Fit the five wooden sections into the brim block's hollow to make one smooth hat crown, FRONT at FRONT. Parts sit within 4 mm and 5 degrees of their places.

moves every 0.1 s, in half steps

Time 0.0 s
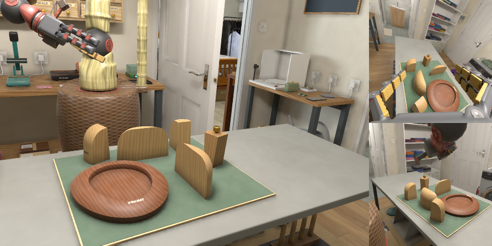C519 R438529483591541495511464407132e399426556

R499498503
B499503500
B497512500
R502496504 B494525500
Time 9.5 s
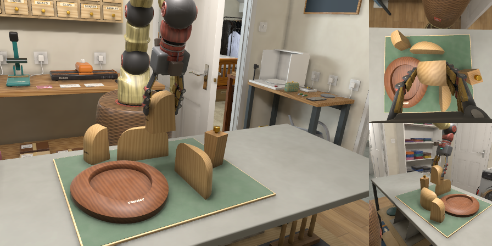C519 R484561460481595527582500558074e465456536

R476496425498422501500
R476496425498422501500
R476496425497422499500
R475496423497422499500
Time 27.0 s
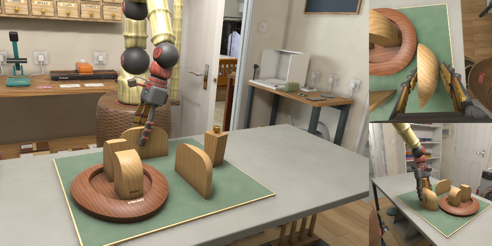C519 R467594484472595487454499589056e460449558

hold
hold
hold
hold
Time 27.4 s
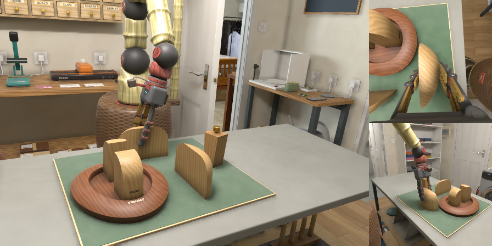C519 R467594484473595487454499589047e460449558

hold
R497498504500500500490
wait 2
Re507500483
hold
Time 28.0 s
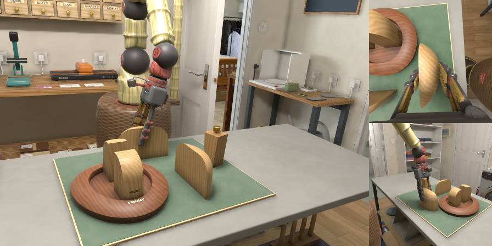C519 R467594484473595487454499589047e460449558

hold
hold
R497466499500504500500
R499432494500508500500
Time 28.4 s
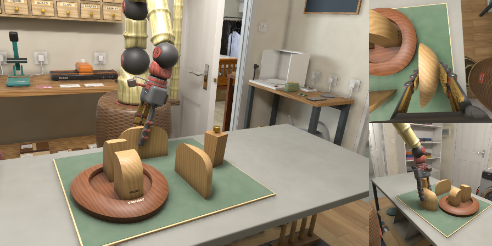C519 R466592484472595488455498589047e460448559

R506398474500524500500
R510388459500540500500
R515404440500558500500
R519432429500568500500
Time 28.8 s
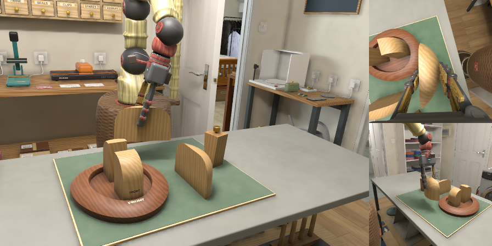C519 R468573477470595495479498598047e459445560

R520460423500574500500
R520474423497574499500
R518486427497574499500
R519492429497572499500
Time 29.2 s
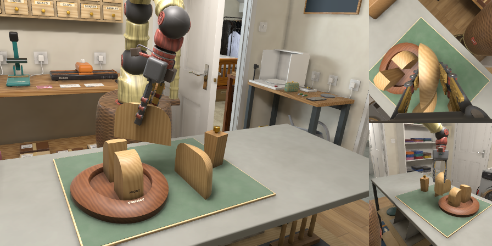C519 R473568461471595511531498595047e463453543

R519500429498572501500
R519508426498572501500
R519530429498570501500
R515550435497564499500
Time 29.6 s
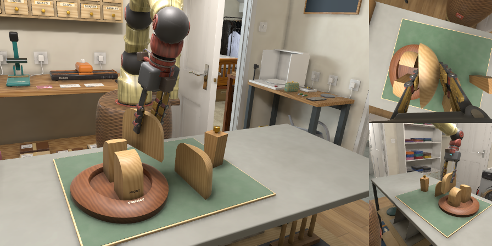C519 R477571446479595524574499568047e466465524

R508560460497544499500
R503554480497522499500
R499532498497508499500
R499512503
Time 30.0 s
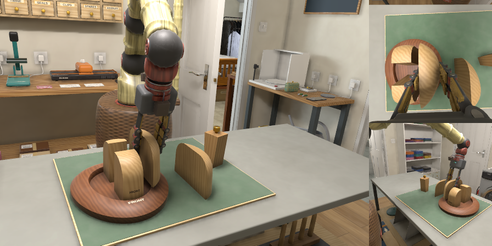C519 R478582440484595527587500550047e466474516

hold
hold
hold
hold
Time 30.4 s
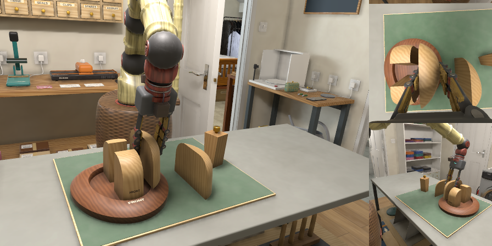C519 R479583440485595527587500550047e466474516

R496494502
hold
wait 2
R496496500
R493496499
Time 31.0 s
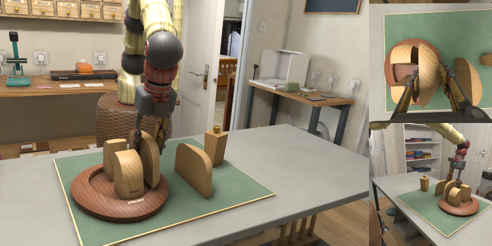C519 R478583439485595527587500550047e466474516

R489496497
R489496497
R489498497
R489498497
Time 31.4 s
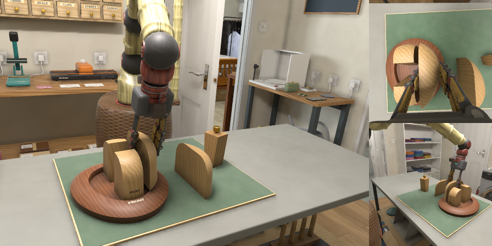C519 R476583438485595527587500550047e465475515

R489498497
R489496497
R487498498
R487498498
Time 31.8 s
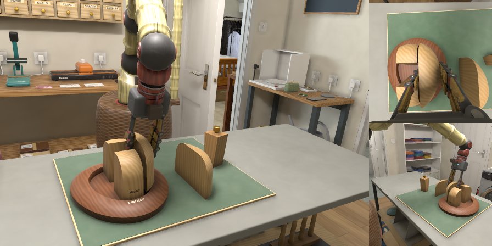C519 R474584437485595527586500550047e464475514

R489500497500498500500
R492500498
R495504498
R496504500
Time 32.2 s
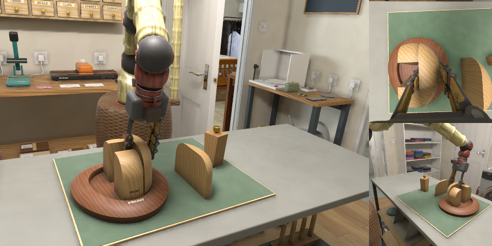C519 R473585437484595527586500551047e464476513

R496506502
R497504504
R499506503
R499504503
